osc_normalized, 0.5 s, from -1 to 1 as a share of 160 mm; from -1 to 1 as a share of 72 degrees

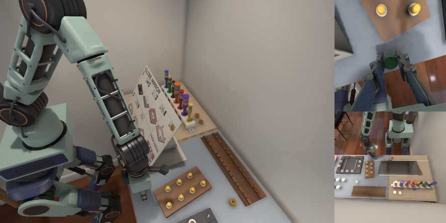R 318 -284 43, 0 -1 -100, -7 -100 1, 27. Base. Camera 309 -559 714, 26 67 -70, 93 -36 0

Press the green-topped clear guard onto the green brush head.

[0.186, 0.350, 0.421, -0.001, -0.004, 0.045, 0.76, 0.000, 0.000, 0.000]
